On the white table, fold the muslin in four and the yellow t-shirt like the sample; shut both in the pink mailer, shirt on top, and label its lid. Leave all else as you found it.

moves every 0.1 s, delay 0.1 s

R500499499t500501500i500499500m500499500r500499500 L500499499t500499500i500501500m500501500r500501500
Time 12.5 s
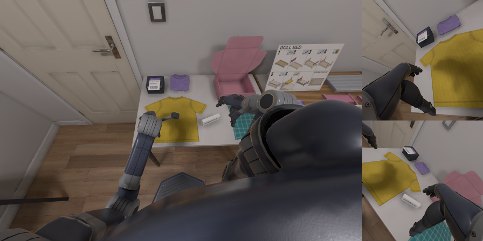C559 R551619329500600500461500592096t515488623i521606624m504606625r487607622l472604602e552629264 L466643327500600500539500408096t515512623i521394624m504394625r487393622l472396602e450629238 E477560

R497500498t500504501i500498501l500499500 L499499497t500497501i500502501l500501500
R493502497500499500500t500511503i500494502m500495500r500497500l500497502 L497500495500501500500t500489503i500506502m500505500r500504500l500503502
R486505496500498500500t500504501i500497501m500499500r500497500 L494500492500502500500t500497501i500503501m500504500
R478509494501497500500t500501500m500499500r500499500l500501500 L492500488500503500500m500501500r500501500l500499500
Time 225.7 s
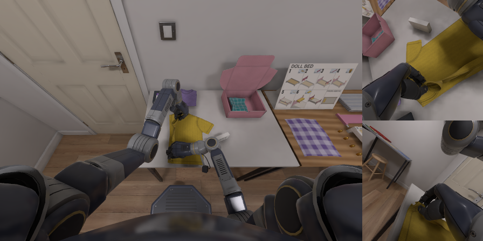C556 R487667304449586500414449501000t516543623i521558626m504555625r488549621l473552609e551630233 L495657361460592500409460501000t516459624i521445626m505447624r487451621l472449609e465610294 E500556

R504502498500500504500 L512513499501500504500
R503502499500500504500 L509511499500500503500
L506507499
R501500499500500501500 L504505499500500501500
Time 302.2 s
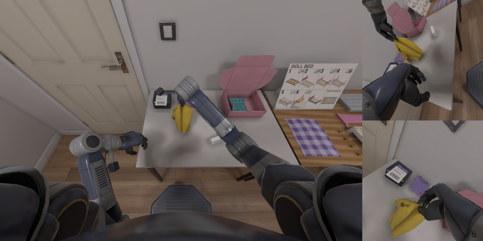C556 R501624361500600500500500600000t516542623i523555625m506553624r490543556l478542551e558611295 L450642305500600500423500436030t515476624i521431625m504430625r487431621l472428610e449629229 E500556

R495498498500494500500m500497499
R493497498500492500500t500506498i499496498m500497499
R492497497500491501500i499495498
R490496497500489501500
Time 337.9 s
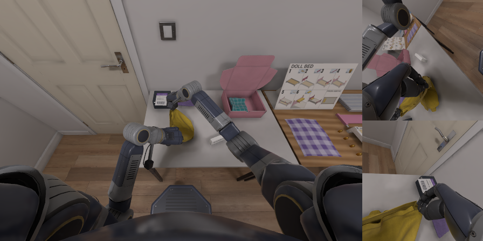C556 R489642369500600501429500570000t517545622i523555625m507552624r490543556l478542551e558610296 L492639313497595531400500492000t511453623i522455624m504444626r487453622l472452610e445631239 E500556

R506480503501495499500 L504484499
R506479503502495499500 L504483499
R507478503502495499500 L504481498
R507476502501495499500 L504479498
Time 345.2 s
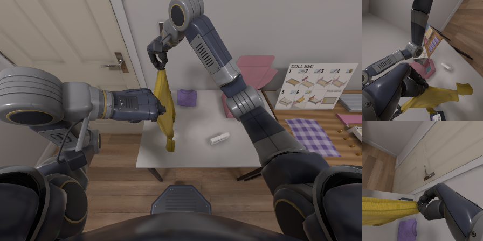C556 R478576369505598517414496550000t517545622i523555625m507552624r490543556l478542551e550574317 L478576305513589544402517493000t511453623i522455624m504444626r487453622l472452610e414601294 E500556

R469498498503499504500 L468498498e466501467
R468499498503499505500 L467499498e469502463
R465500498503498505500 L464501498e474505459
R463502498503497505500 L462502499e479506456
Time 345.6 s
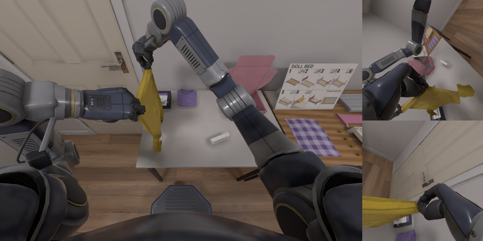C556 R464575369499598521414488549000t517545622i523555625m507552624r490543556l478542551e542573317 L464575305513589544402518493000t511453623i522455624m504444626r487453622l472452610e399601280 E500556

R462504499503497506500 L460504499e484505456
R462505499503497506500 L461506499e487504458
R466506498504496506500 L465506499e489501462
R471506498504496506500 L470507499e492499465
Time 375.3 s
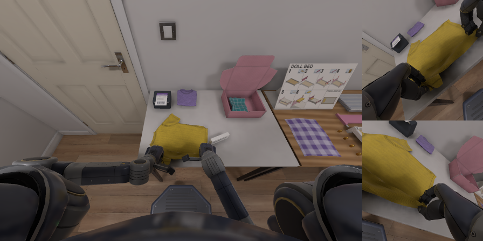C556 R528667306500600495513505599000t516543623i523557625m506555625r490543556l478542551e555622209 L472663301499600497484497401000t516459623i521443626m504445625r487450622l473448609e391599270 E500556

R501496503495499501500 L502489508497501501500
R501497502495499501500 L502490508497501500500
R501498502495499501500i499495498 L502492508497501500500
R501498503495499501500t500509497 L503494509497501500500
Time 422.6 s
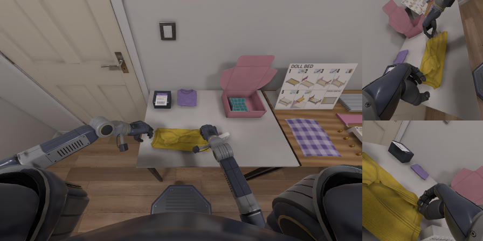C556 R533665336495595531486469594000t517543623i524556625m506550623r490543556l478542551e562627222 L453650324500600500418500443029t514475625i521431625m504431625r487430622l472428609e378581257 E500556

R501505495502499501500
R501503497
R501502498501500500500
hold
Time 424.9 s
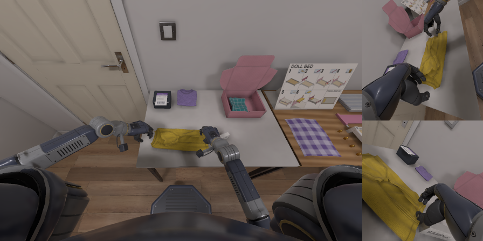C556 R533661331493596526477473593025t515527624i524567625m506567625r490540566l479539560e566625219 L453650324500600500418500443029t514475625i521431625m504431625r487430622l472428609e378581257 E500556

R508493504498492499500t500499500i500501500
R510491507497489498500
R511490508496487498500
R511490508496487498500
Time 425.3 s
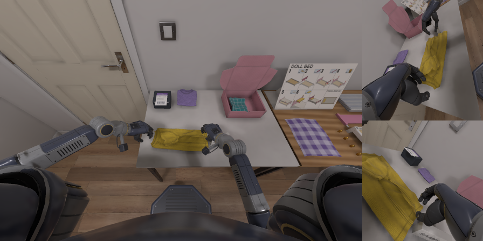C556 R536659333493597522465476591026t515526624i524568625m506567625r490540566l479539560e564627224 L453650324500600500418500443029t514475625i521431625m504431625r487430622l472428609e377581257 E500556

R511490509496487498500m500501500
R510491509496486498500
R509492508496486498500
R508493508496486497500
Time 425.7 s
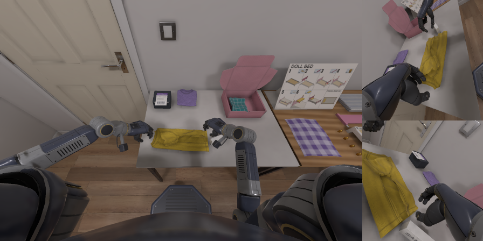C556 R540655337491599515446483583027t515526624i524568625m506568625r490540566l479539560e554631237 L453650324500600500418500443029t514475625i521431625m504431625r487430622l472428609e377581257 E500556

R508494508496486497500
R507495508497486498500
R506496507498486498500e483493537
R506496507498486498500
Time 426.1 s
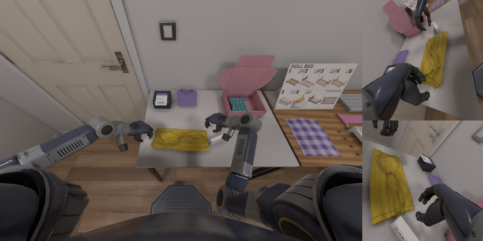C556 R543652341492599508429489570027t515526624i524568625m506568625r490540566l479539560e544630253 L453650324500600500418500443029t514475625i521431625m504431625r487430622l472428609e378581257 E500556

R506496507498486498500
R506496508499486497500
R505497508499486497500
R505497507499486498500
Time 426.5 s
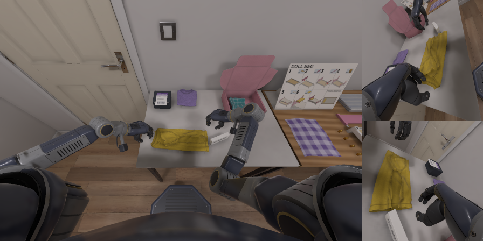C556 R546651344495600504416493553027t515526624i524568625m506568625r490540566l479539560e540626267 L453650323500600500418500443029t514475625i521431625m504431625r487430622l472428609e378581256 E500556

R504497507499486498500
R504498507499487498500
R504498507499487498500
R503498506499488498500
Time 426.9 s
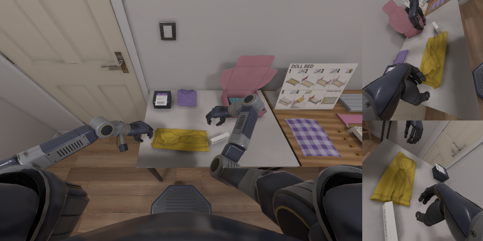C556 R547650347497600501406497535027t515526624i524568625m506568625r490540566l479539560e542622278 L453650323500600500418500443029t514475625i521431625m504431625r487430622l472428609e377581256 E500556

R502498505499490498500
R501499503500493499500
R501500501500496499500
R500500500500498500500
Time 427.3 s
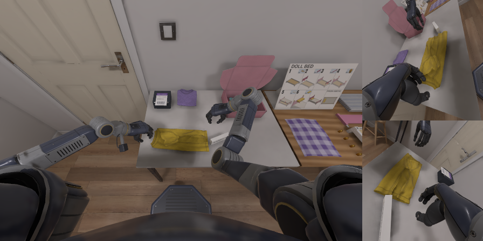C556 R548650350500600500402500520027t515526624i524568625m506568625r490540566l479539560e544619284 L453650323500600500418500443029t514475625i521431625m504431625r487430622l472428609e377581256 E500556

hold
hold
Li500499500
Lt500504501i500494502m500498501r500501499
Lt500515502i501485503m501488502r501512493l502506498
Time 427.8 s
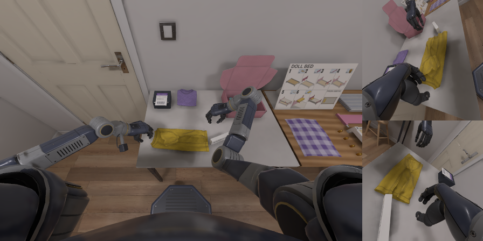C556 R548650350500600500402500518027t515526624i524568625m506568625r490540566l479539560e544619284 L453650323500600500418500443030t514475625i521430625m504431625r487430622l472428609e377581256 E500556

Lt500527501i502473501m502475502r502526476l505521489
Lt501531498i502474498m502470500r502528456l507533468
Lt501522496i502480496m502475498r502516458l505525459
Lr501503472l502510467
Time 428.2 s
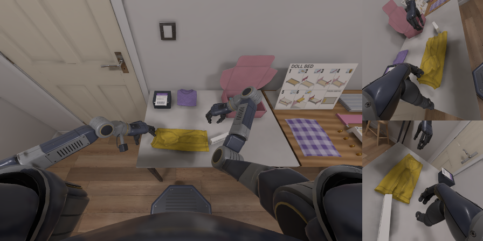C556 R548650350500600500402500518027t515526624i524568625m506568625r490540566l479539560e544619284 L453650323500600500418500443088t515505625i523401626m506402627r490461585l478458587e377581256 E500556

Lr500499491l500500482
Lr500500498l500499495
Lr500500498l500500498
Lr500500498l500500498
hold
Lr500499499l500499499
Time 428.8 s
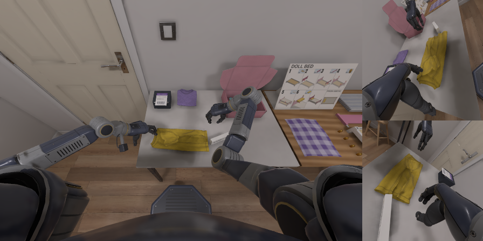C556 R548650350500600500402500518027t515526624i524568625m506568625r490540566l479539560e544619284 L453650323500600500418500443096t515512623i524394624m506393625r490461567l479462560e377581256 E500556

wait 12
R501498500
R500496503502500499500
R499494506503499499500
R499491508504499500500e506498504
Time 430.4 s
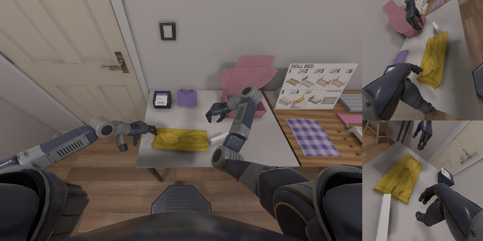C556 R548649351501600502402500518027t515526624i524568625m506568625r490540566l479539560e544619285 L453650323500600500418500443096t515512623i524394624m506393625r490460566l478461560e377581256 E500556

R499489511505499500500e510499503
R498487513506499499500e510499504
R497485515507499499500e510498505
R496483516508498499500e512497505
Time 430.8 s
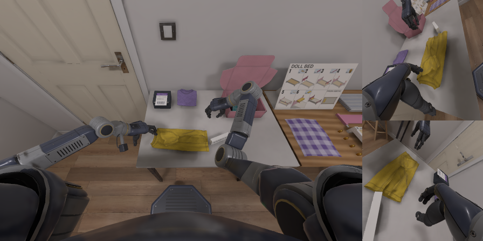C556 R547644357501600509401500516027t515526624i524568625m506568625r490540566l479539560e547618286 L453650323500600500418500443096t515512623i524394624m506393625r490460566l478461560e377581256 E500556

R495482516508498499500e515497505
R494481515508498499500e517497505
R493481514508497499500e518496505
R491483512507496499500e519495505
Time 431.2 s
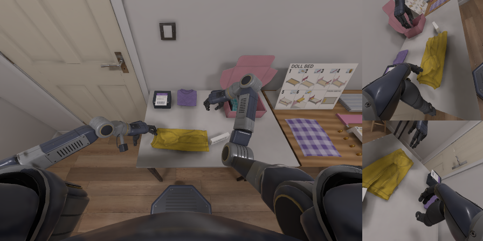C556 R544636365503598521401500513027t515526624i524568625m506568625r490540566l479539560e553617288 L453650323500600500418500443096t515512623i524394624m506393625r490460566l478461560e377581256 E500556

R490485510506496500500e521495504
R490487508506496500500e522495503
R489490505505496500500e523495502
R489493502503496500500e524494501
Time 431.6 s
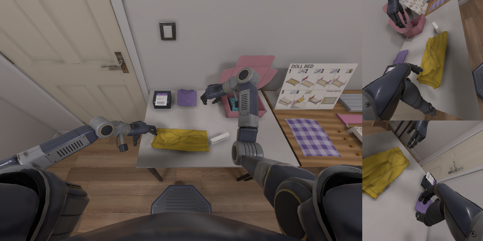C556 R540630370503595530400501507027t515526624i524568625m506568625r490540566l479539560e562615290 L453650323500600500418500443096t515512623i524394624m506393625r490460566l478461560e377581256 E500556

R489497499502496500500e524494500
R490503495500496500500e524494499
R492507492499497500500e525493498
R493510490497498501500e525492497
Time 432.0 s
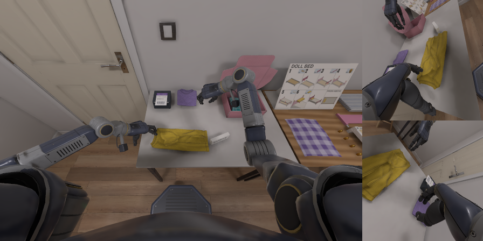C556 R535629369502595531400501501027t515526624i524568625m506568625r490540566l479539560e573612290 L453650323500600500418500443096t515512623i524394624m506393625r490460566l478461560e377581256 E500556

R495513487496498501500e523492496
R497517484495498500500e522492495
R498519482493499500500e521492495
R500520481493500501500e520492495
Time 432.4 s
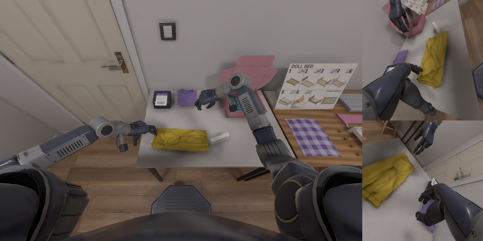C556 R532637363501597524400501498027t515526624i524568625m506568625r490540566l479539560e583609287 L453650323500600500418500443096t515512623i524394624m506393625r490460566l478461560e377581256 E500556

R502520481492500501500e519492494
R503520480492501501500e516493494
R504519481492501500500e515493494
R505517482493501500500e513494495
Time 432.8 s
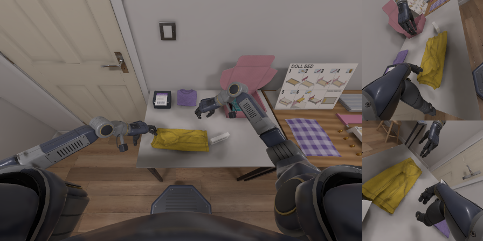C556 R533646355500599513400500499027t515526624i524568625m506568625r490540566l479539560e591606284 L453650323500600500418500443096t515512623i524394624m506393625r490460566l478461560e377581256 E500556

R505516483494502500500e511495494
R504514484494502501500e509496495
R504511487495501501500e507496497
R504508490496501500500e505497498
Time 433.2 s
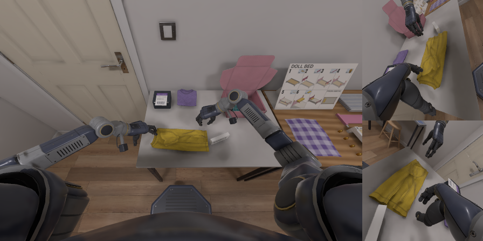C556 R535653348500600503400500501027t515526624i524568625m506568625r490540566l479539560e596604282 L453650323500600500418500443096t515512623i524394624m506393625r490460566l478461560e377581256 E500556

R502505493e503497499
R501502496499501500500
hold
hold
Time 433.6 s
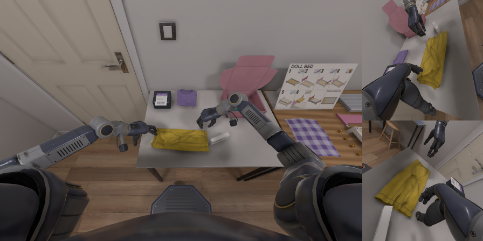C556 R536655345500600500400500503027t515526624i524568625m506568625r490540566l479539560e598603280 L453650323500600500418500443096t515512623i524394624m506393625r490460566l478461560e377581256 E500556

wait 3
R500500499 L503499499500501500500t500496501i500504501m500504500
L507500498500502500500t500494502i500506501
R500501498 L512500497500503500500m500505500
R499501498 L517499497500505500500t500493501i500506500m500505500
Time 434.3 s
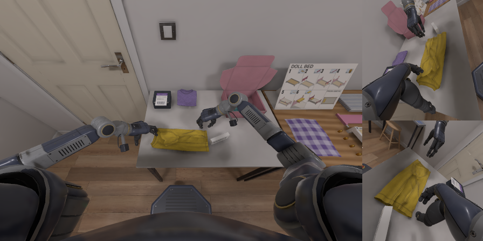C556 R536655345500600500400500503027t515526624i524568625m506568625r490540566l479539560e598603280 L455650323500600500417500445095t515508624i524400625m506397625r490460566l478461560e378581257 E500556

R499502498500499500500 L523499496501506500500t500496500i500504500m500505500
R499502497 L528500496501507500500t500497499i500505500m500505500
R499503497 L531500496500508500500t500498499i500504500m500505500
R499503498 L531499496500508500500t500496500i500505500m500505500
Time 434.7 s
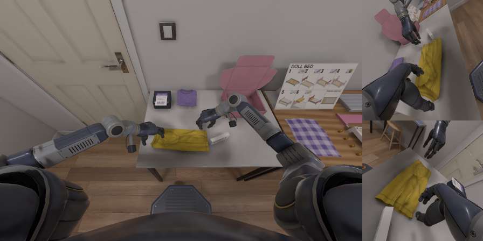C556 R535656345500600500400500502027t515526624i524568625m506568625r490540566l479539560e598604280 L465650322500600501412500453083t515502624i524406625m506403625r490460566l478461560e380583264 E500556

R499503498 L531499495500508500500t500494500i500505500m500505500
R498502497 L531499496500508500500t500494500i500505500m500508500e514504528
R498502497 L531500496500508500500t500495500i500505500m500505500
R499503498500499500500 L530500496500508500500t500495500i500505500m500508500
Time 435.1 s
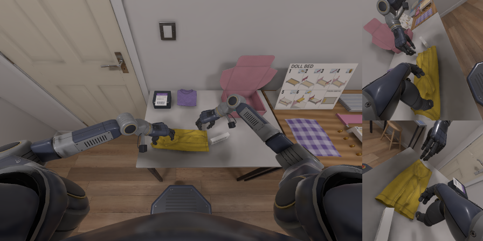C556 R534657344500600500400500502027t515526624i524568625m506568625r490540566l479539560e597604280 L479650320500600500407500464070t515496624i524412625m506411625r490460566l478461560e386586275 E500556

R499503498 L530499497500507500500t500495500i500505500m500505500
R499503498 L531499497501507500500t500491500i500505500m500505500
R499503498 L531500497501508500500t500495500i500505500m500505500
R499502498 L531500497500508499500t500496500i500505500m500505500e522502524
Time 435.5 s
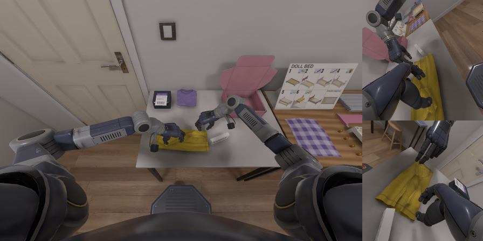C556 R534659343500600500400500501027t515526624i524568625m506568625r490540566l479539560e597605280 L492650319499600500403500476056t515488624i524418625m506418625r490460566l478461560e394588286 E500556

R499502498 L531500497500507499500t500496500i500505500m500505500
R499503498 L532501498500506500500i500505500m500505500
R499503498 L533503497500506500500t500496500i500505500m500505500
R499503498 L533504498501506500500t500496500i500505500m500505500
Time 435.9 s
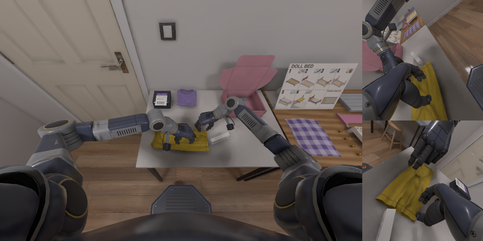C556 R533660343500600500400500501027t515526624i524568625m506568625r490540566l479539560e596606279 L506650319499600500401499486045t515484624i524425625m506424625r490460566l478461560e404590296 E500556

R499503498 L532506498501505500500t500496500e529503517
R499503498 L532507498500505499500t500496500i500504500m500504500e529502515
R499503498 L530508498500506499500t500496500
R499503498 L527510498501506499500t499496500i500503500m500503500
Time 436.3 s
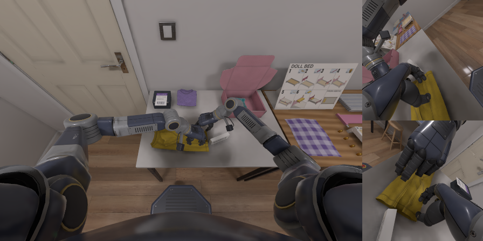C556 R533662342500600500400500501027t515526624i524568625m506568625r490540566l479539560e596606279 L521653318500600500400500495035t516480624i524430625m506430625r490460566l478461560e417591304 E500556

R499503499 L522512498501505500500t500499500i500501500m500501500
R499502499 L518512499500503500500t500494499i500503499m500504499r500500499l501500499
R499502499 L513514499500502499500t500498500i500501500m500501500l501500500
R499502499 L509516499t500495499i500502499m500502499
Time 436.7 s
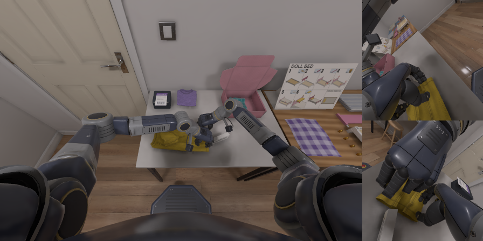C556 R533663342500600500400500501027t515526624i524568625m506568625r490540566l479539560e595607278 L530659318499600500400499501027t515475624i524433625m506433625r490460566l479461559e428594307 E500556

L505513499t500501500i500499500m500498500
R499500499 L502508499t500501500
L500503499i500498501
hold
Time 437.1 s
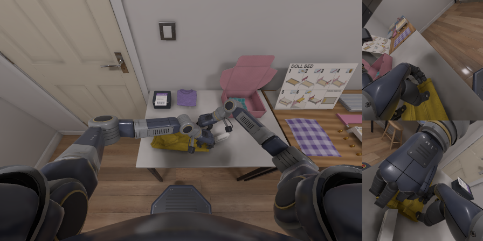C556 R532664342500600500400500501027t515526624i524568625m506568625r490540566l479539560e595607278 L532664318500600500400500502028t515474624i524432625m506432625r490460566l479461560e432597306 E500556

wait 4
L499499499
hold
hold
R499502499 L499501499
R499504498 L499504499
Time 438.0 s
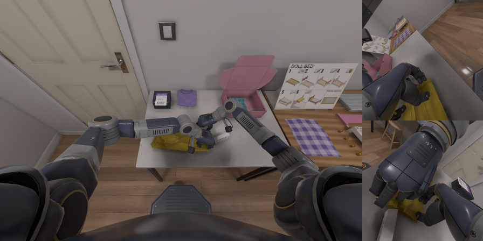C556 R532664342500600500400500501027t515526624i524568625m506568625r490540566l479539560e595607278 L532664318500600500400500502028t515475624i524431626m506431625r490460566l479461560e432597306 E500556

R499506498 L499507499e502500501
R500508499 L499508499
R499508499500499500500 L499508500500499500500
R499507499 L499507499
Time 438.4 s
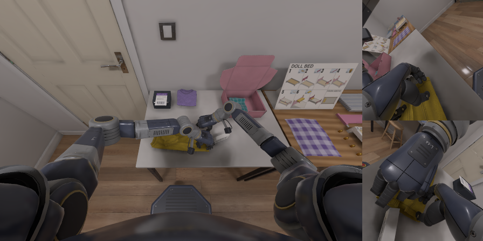C556 R532667342500600500400500501027t515526624i524568625m506568625r490540566l479539560e594608278 L532667318500600500400500501028t515475624i524431626m506431625r490460566l479461560e432597306 E500556

R499506499 L499506499
R499505499 L499505499
hold
L500501499
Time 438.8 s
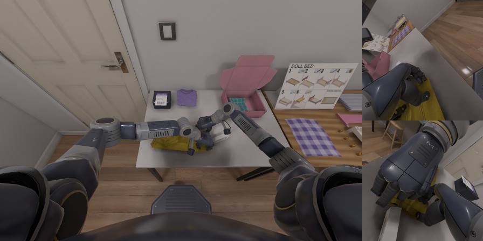C556 R532670342500600500400500500027t515526624i524568625m506568625r490540566l479539560e593609278 L532670318500600500400500501028t515475624i524431626m506431625r490460566l479461560e432599305 E500556

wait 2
L499499499
R500500499
R500501499 L499501499
R499503499 L500502499
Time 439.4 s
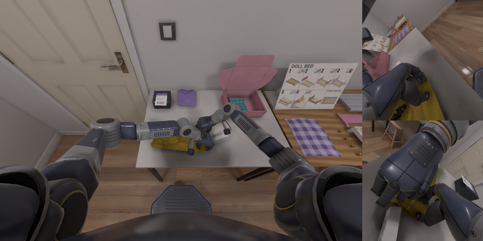C556 R532670342500600500400500500027t515526624i524568625m506568625r490540566l479539560e593609278 L532670318500600500400500501028t515475624i524431626m506431625r490460566l479461560e433599305 E500556

R499504499 L500502499
R500504499
L499502499m500500501
R500503499
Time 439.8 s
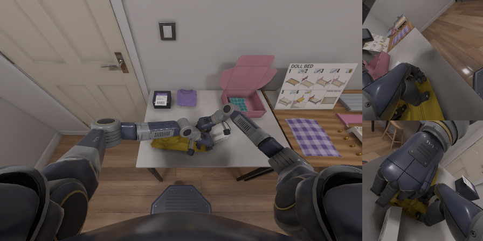C556 R532671343499600500400499500027t515526624i524568625m506568625r490540566l479539560e593609278 L532671318500600500400500501028t515475624i524432625m506432625r490460566l479461560e433599305 E500556

Ri500501501m500500501 L499502499t500500501
Rt501499501 L499503499
L499503499500500501500
Rt501501500i500500501m500499500 Lt500498500i500501500m501500500
R499504499t501506499i500497500m500496499r500500499l500500499 L498504499t500493498i500503499m500503499l500500499
R498503499t501511497i499495498m500494498r500500497l500500498 L497504499t501488497i500505499m500505499r500500497l500500498
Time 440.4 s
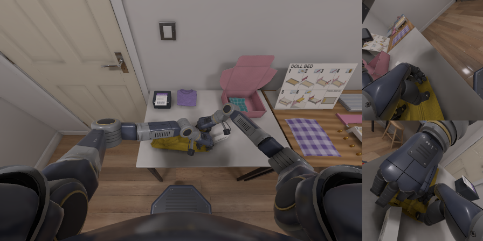C556 R532671343499600500400499500026t515526625i524567626m506567625r490540566l479539560e593609279 L532671318500600500400500501028t515475625i524432625m506432625r490460566l479461560e433599305 E500556

Rt501515496i499493498m500493498l501500497 L497503499t502482495i499508498m499508498l500500497
R499503499t501514496i499493498m500493498r500500497 L497503500t502478492i499511497m499510496r500500497
R498502499t502517494i499491498m499492497r500500497l501500497 L496503499t502479492i498511497m500510496r500500497l501500498
R498503499t502516493i499490497m499492496 L496502499t502484493i499510497m500509497r500500497l501499498
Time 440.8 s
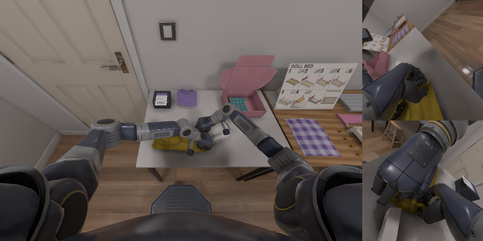C556 R532671343499600500400499500006t516539621i523561624m506560623r490540563l479539557e592610279 L531671318500600500400500501004t516459620i523440623m506440623r490460563l479461557e433599304 E500556

R498503499t502514494m500493497r500500497l500500498 L496502499t502484493m500509497r500500497l501499498
R498503499t502515494i499490497m500492497r500500497l500500498 L496503499t502483492i499511496m499510496r500500497l500500498
R498503499t502516493i498490497l500500498 Lt502482492i498512496m499510496l500500498
R497503498t502518492i498489496m499490496r499501498l500501498 L496503499m500511496r500499498l500500498
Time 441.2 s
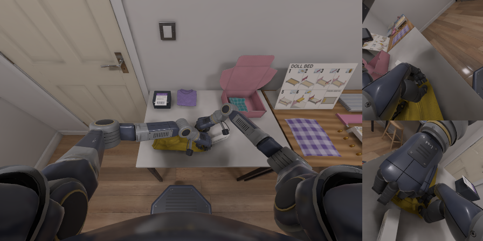C556 R531671343499600500400499500000t516542621i523558623m506557623r491540559l479539554e592610279 L531671318500600500400500501002t517458621i523440624m506441623r490460559l479460554e431600304 E500556

R497503498t502519492i498489497r499501498 Lt502481491i498513496m500511496l500499498
R497504499i498488496 L495504499r500499499
R496504499t503520491m500490495r500501499l500501499 L495504499t502480491m499511496r499499499
Rt503522490i498488495m500489495 L495504499i498514495l500499499
